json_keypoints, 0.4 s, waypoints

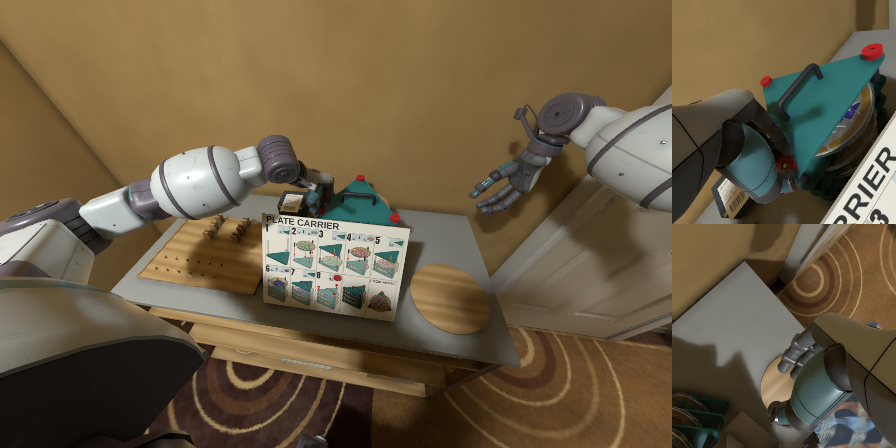R 748 -171 290, -34 63 -70, 30 -63 -71, 44, tips 22 26 153, 30 90 154, 6 90 154. L 608 280 222, 0 1 -100, -98 21 0, 20, tips 22 -34 153, 31 -74 155, 6 -75 154. Base. Head 22 46. Camera 120 30 708, 65 26 -72, 37 -93 0
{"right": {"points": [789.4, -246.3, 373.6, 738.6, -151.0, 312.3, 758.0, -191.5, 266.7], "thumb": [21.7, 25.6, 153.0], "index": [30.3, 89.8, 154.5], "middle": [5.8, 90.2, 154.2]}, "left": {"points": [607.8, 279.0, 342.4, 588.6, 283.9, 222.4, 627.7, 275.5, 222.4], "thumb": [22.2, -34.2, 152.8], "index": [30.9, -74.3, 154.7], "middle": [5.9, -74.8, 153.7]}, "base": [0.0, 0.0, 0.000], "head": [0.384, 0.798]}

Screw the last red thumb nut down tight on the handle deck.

{"right": {"points": [789.5, -245.9, 374.0, 738.7, -150.6, 312.6, 758.1, -191.1, 267.0], "thumb": [21.5, 25.7, 153.0], "index": [30.3, 89.7, 154.5], "middle": [5.9, 91.1, 154.2]}, "left": {"points": [607.2, 281.3, 342.3, 596.8, 287.4, 222.3, 617.9, 273.3, 222.4], "thumb": [23.7, -56.8, 145.9], "index": [28.9, -56.9, 148.0], "middle": [6.5, -67.9, 150.9]}, "base": [-0.2, 0.1, 0.000]}
